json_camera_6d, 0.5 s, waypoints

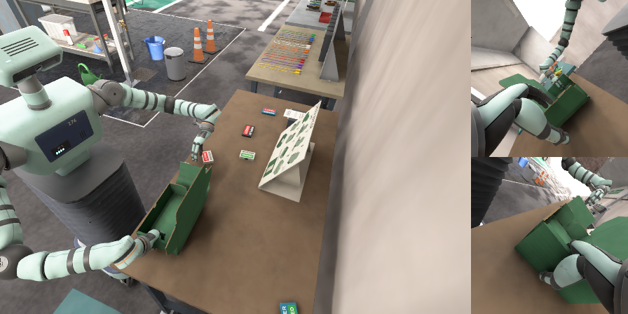R -290 327 892, 5 69 72, 37 -69 63, 4, tips 13 32 104, 18 47 104, 3 50 102. L -166 -4 1058, -13 92 36, 24 -33 91, 57, tips 13 -2 106, 18 -71 106, 4 -73 105. Base. Camera 1695, 4 -69 -72
{"right": {"position": [-0.290, 0.327, 0.892], "rotation": [-0.929, -0.232, 0.289, 0.367, -0.685, 0.629], "gripper": 0.004, "thumb": [0.013, 0.032, 0.104], "index": [0.018, 0.047, 0.104], "middle": [0.003, 0.050, 0.102]}, "left": {"position": [-0.166, -0.004, 1.058], "rotation": [-0.961, -0.206, 0.182, 0.243, -0.326, 0.914], "gripper": 0.057, "thumb": [0.013, -0.002, 0.106], "index": [0.018, -0.071, 0.106], "middle": [0.004, -0.073, 0.105]}, "base": [0.000, 0.000, 0.000]}

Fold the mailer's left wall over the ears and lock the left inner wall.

{"right": {"position": [-0.291, 0.338, 0.900], "rotation": [-0.930, -0.229, 0.287, 0.364, -0.679, 0.638], "gripper": 0.000, "thumb": [0.017, 0.062, 0.087], "index": [0.016, 0.026, 0.094], "middle": [0.004, 0.047, 0.101]}, "left": {"position": [-0.175, 0.053, 1.071], "rotation": [-0.959, -0.227, 0.169, 0.222, -0.233, 0.947], "gripper": 0.038, "thumb": [0.013, -0.013, 0.104], "index": [0.018, -0.067, 0.105], "middle": [0.004, -0.070, 0.105]}, "base": [0.000, 0.000, 0.000]}
